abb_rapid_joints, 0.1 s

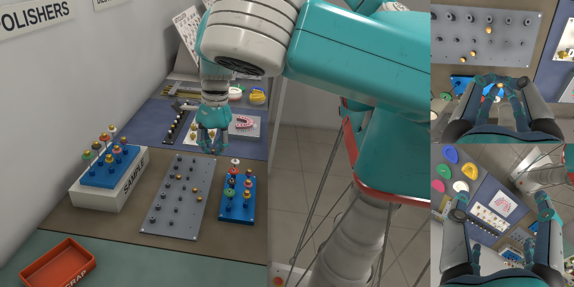R joints 113 73 -75 115 123 -97 -21, 355 -224 1182, 0 0 -100, 0 100 0, 126, tips 0 -73 123, 72 0 123, 0 72 123, -72 0 123. L joints 104 40 -104 101 -75 63 39, 437 105 941, 0 0 -100, 81 -58 0, 9, tips 0 7 122, 11 0 123, 0 -15 123, -9 0 123. Torso joints 454. Camera 293 676 1341, 20 -81 -55, -96 -26 4
T_ROB_R: MoveAbsJ [112.6,72.6,-75.3,115.1,123.3,-97.0,-21.1], vmax, fine, tool0;
T_ROB_R: g_MoveTo 126.1;
T_ROB_R: Set_thumb [0.0,-72.5,123.2];
T_ROB_R: Set_index [72.4,0.0,123.3];
T_ROB_R: Set_middle [0.0,72.4,123.3];
T_ROB_R: Set_ring [-72.4,0.0,123.3];
T_ROB_L: MoveAbsJ [104.1,40.3,-103.7,100.8,-75.3,62.6,38.7], vmax, fine, tool0;
T_ROB_L: g_MoveTo 8.8;
T_ROB_L: Set_thumb [0.0,7.3,122.4];
T_ROB_L: Set_index [11.0,0.0,122.6];
T_ROB_L: Set_middle [0.0,-14.9,122.9];
T_ROB_L: Set_ring [-9.0,0.0,122.7];
Set_torso [453.5];

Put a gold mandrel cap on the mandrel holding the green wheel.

T_ROB_R: MoveAbsJ [112.7,72.5,-75.3,115.0,123.3,-97.0,-21.0], vmax, fine, tool0;
T_ROB_L: MoveAbsJ [106.7,48.7,-104.0,109.7,-74.9,63.4,38.1], vmax, fine, tool0;
T_ROB_L: g_MoveTo 0.0;
T_ROB_L: Set_thumb [0.0,4.7,121.0];
T_ROB_L: Set_index [6.8,0.0,120.5];
T_ROB_L: Set_middle [0.0,-10.0,120.8];
T_ROB_L: Set_ring [-4.1,0.0,120.0];
